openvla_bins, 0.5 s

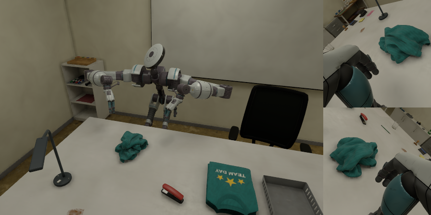R -428 10 1687, -1 87 49, 25 47 -85, 81, tips 21 7 153, 30 108 155, 6 108 154. L 75 81 1573, -1 87 48, 68 -35 64, 80, tips 22 -8 153, 30 -109 155, 6 -108 155. Base. Camera 1051, 1 -87 -49

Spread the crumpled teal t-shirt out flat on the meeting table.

147 159 104 127 96 110 148 128 131 128 128 125 128 128 125 128 83 151 116 127 120 123 157 128 124 128 128 128 128 128 130 128 128 128 128
